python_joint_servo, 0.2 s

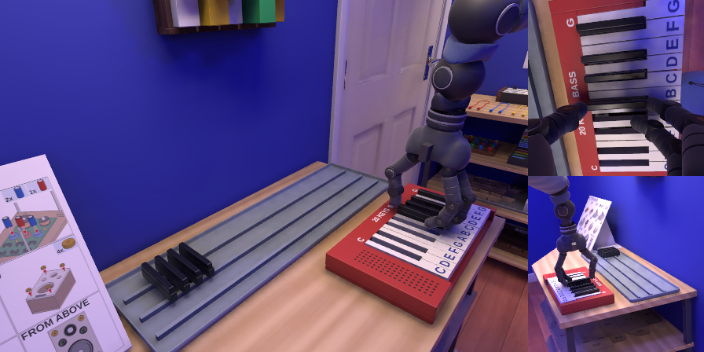R joints 119 47 -123 122 -70 7 -14, 663 -274 71, 7 0 -100, -99 9 -7, 74, tips 0 -54 176, 15 53 178, -15 33 176. Torso joints 576. Base. Camera 442 356 438, 66 -61 -43, -69 -72 -3
arm.servo_j([2.076, 0.825, -2.139, 2.131, -1.220, 0.119, -0.237])
arm.gripper.move(0.074)
arm.move_thumb(0.000, -0.054, 0.176)
arm.move_index(0.015, 0.053, 0.178)
arm.move_middle(-0.015, 0.033, 0.176)
torso.move(0.576)
base.move(0.000, 0.000, 0.000)

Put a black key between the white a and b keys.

arm.servo_j([2.070, 0.824, -2.141, 2.126, -1.220, 0.122, -0.242])
arm.gripper.move(0.060)
arm.move_thumb(0.000, -0.040, 0.175)
arm.move_index(0.015, 0.033, 0.176)
